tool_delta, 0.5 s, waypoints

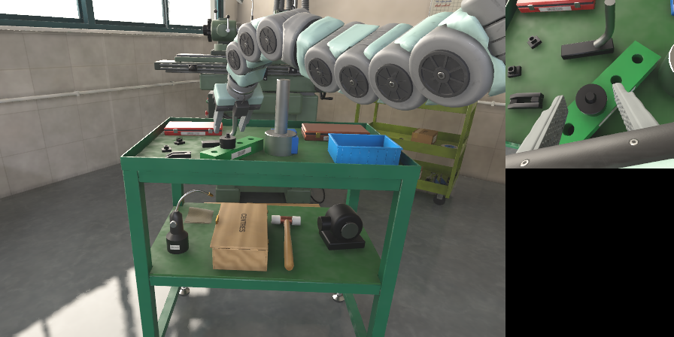R -58 218 891, -21 76 61, 94 0 33, 60. Base. Camera 316, 1 35 93, 100 -2 0

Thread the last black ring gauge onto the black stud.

R505500417501500501530 B500500500
